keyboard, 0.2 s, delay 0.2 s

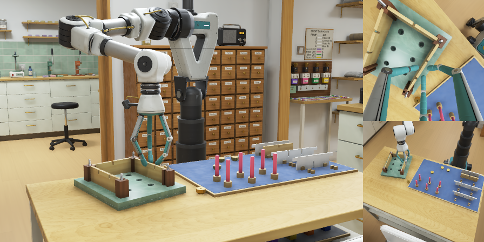R -91 314 1196, 0 100 -2, 77 1 64, 27, tips 0 -22 199, 16 9 199, -16 9 199. Base. Camera 1145, 0 16 99, 100 0 0

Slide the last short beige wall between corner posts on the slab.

> d40 r6 w26 q7 index 0 1 1 middle -1 1 1
